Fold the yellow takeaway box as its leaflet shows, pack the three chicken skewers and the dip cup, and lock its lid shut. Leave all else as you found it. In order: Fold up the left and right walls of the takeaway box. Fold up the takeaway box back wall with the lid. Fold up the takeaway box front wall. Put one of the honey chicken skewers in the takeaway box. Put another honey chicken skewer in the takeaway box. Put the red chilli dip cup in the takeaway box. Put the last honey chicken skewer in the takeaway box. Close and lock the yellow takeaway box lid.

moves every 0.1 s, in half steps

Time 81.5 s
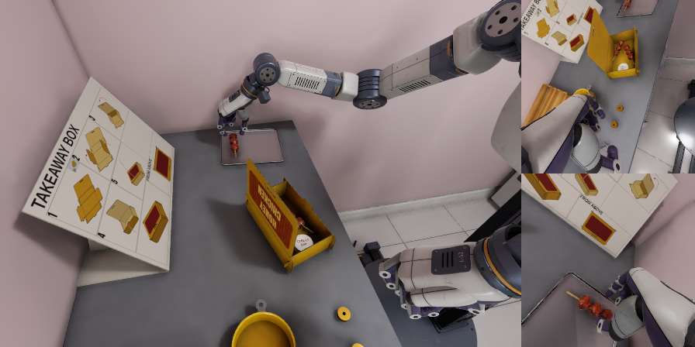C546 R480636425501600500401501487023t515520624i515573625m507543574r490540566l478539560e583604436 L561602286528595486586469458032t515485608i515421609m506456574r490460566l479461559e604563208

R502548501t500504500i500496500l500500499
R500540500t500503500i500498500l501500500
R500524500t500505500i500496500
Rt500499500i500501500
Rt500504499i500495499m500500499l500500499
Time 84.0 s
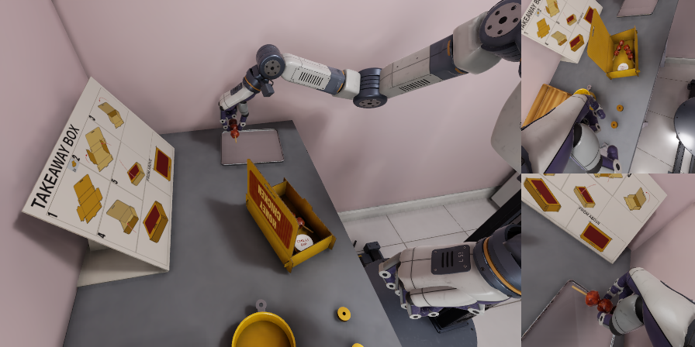C546 R481628422498600500401498489009t515529624i516564626m507544564r490541557l478541551e584603437 L561602286528595486586469458032t515485608i516421609m506456574r490460566l479461559e604563208

R536474416499498509500m500501499r500502499l500501500
R541492402499498512500
R543502399498500513500
R543502399498500513500
R543504399498498511500
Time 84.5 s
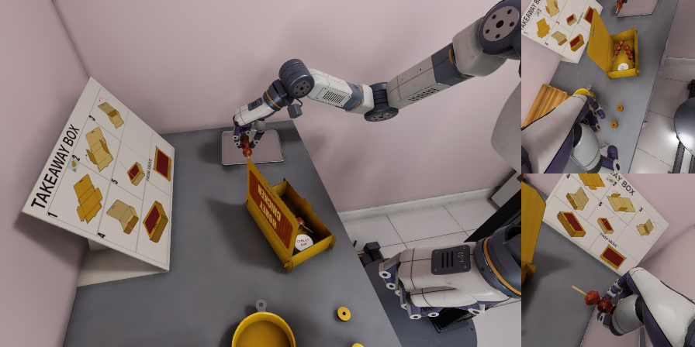C546 R492625395487599499402487488009t515529624i516564626m507544563r490543556l478542551e591611432 L561602286528595486585469458032t515485608i516421609m506456574r490460566l479461559e604563208

R543504399498498511500
R542504400498500513500
R543504399498500513500
R543502399498498513500
R543502399498498511500
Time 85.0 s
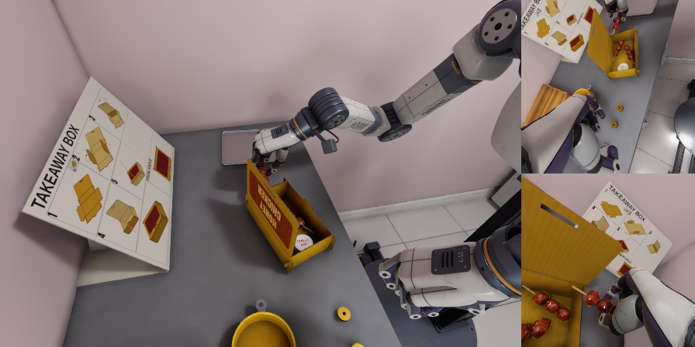C546 R504626369475597497404475487009t515529624i516564626m507544563r490543556l478542551e598620420 L561602286528595486585469458032t515485608i516421609m506456574r490460566l479461559e604563208

R543502399498498511500
R542504400498498513500
R543504399498498513500
R541504405499500512500
R533502423499500509500e513512460
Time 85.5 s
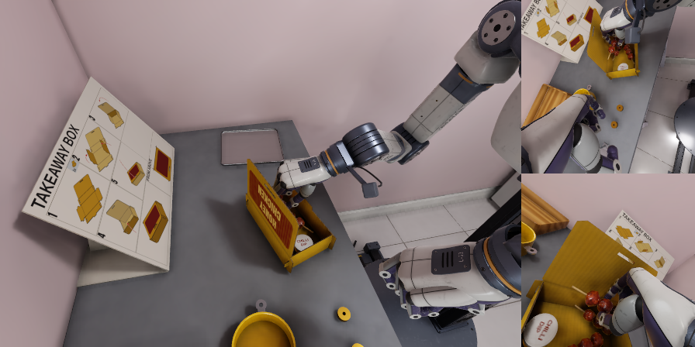C546 R514626344465594495407465487009t515529624i516563626m507544563r490543556l478542551e606627403 L561602286528595486585469458032t515485608i515421609m506456574r490460566l479461559e604563208

R524502444498500506500e498502489
R512500472e491498503
hold
R500500500500498500500
hold
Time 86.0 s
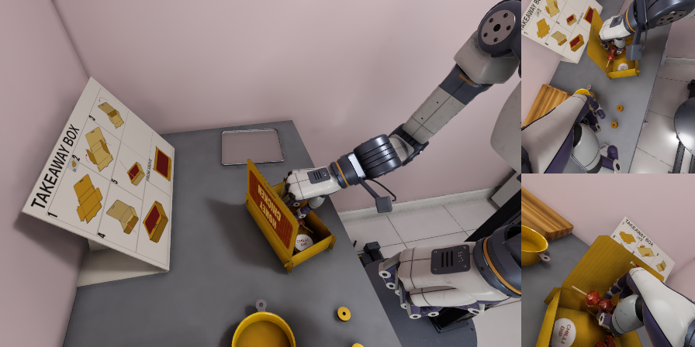C546 R517626338463593495408463487009t515529624i516563626m507544563r490543556l478542551e605627402 L561602286528595486585469458032t515485608i516421609m506456574r490460566l479461559e604563208

hold
R499518502
R498536503
R499546504
R501546503
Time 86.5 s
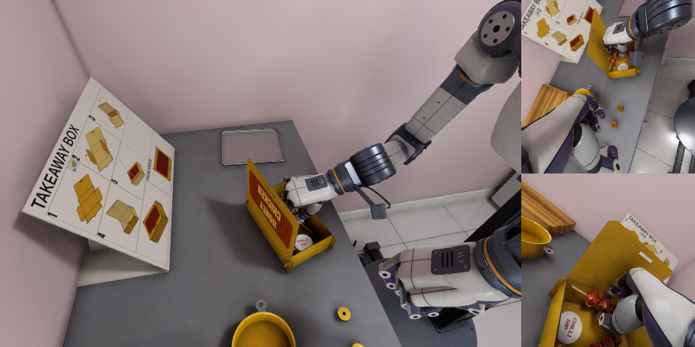C546 R516632339463593494408463487009t515529624i516563626m507544563r490543556l478542551e608628403 L561602286528595486586469458032t515485608i516421609m506456574r490460566l479461559e604563208

R499546502
R500544500t503515496
R500540500
R500534500t502511497i501489497
R500520500t499504499i500496499
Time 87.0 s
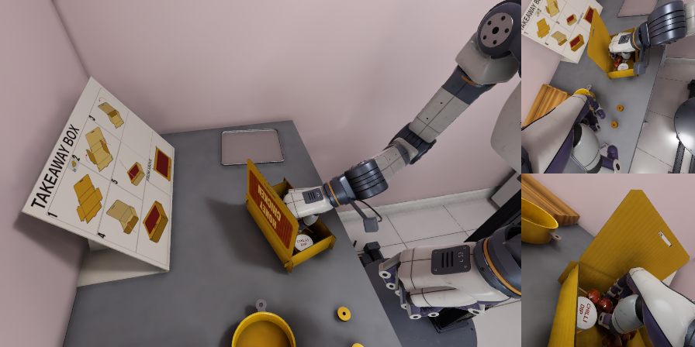C546 R516644339463593495408463487010t516529624i515564626m507544563r490543556l478542551e612628404 L561602286528595486586469458032t515485608i516421609m506456574r490460566l479461559e604563208

Rt499499500i500501500
Rt499497500i500503500
R500502500t499494500i500504500
Rt499493500i500504499m500499505r500500503l501498503
Rt499493500m500498507r500499504l500499503
